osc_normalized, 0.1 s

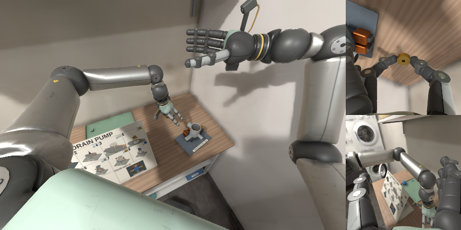R 474 87 603, -23 97 -7, 97 23 -2, 126, tips 0 -75 145, 23 74 147, 0 74 147, -23 74 147. L 587 215 162, 21 -5 -98, 25 97 0, 21, tips 0 21 145, 23 -91 138, 0 -18 147, -23 -90 139. Base. Camera 130 26 739, 62 21 -76, 32 -95 0

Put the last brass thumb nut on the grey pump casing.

[0.000, 0.000, 0.000, 0.000, 0.000, 0.000, -1.00, 0.000, 0.000, 0.000, 0.000, 0.000, 0.000, 0.000, 0.000, 0.000, 0.000, 0.000, 0.000, -0.061, -0.156, 0.010, 0.001, -0.002, -0.029, 0.91, 0.000, 0.000, 0.000, 0.000, 0.000, 0.000, 0.000, 0.000, 0.000, 0.000, 0.000, 0.000, 0.000, 0.000, 0.000]
